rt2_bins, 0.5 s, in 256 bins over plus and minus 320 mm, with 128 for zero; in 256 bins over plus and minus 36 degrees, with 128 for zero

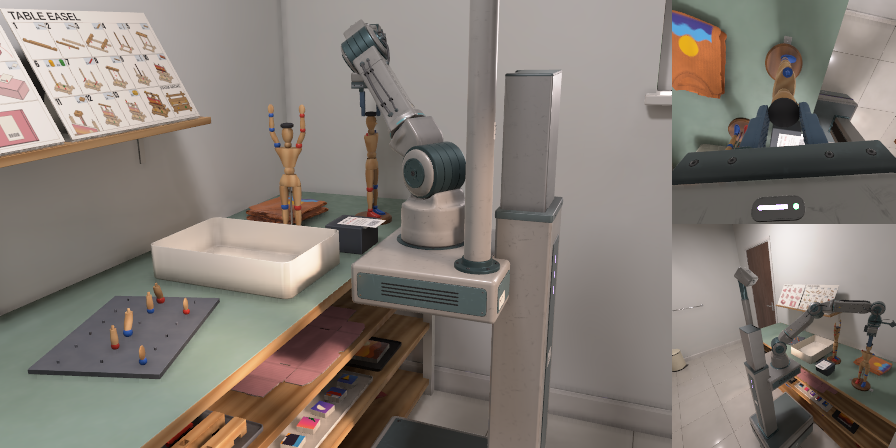R 415 -496 346, 0 0 -100, -97 -26 0, 35. Base. Camera -362 1367 564, 42 -86 -27, -90 -43 -3

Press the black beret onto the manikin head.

0 128 128 128 128 128 128 150 128 128 128
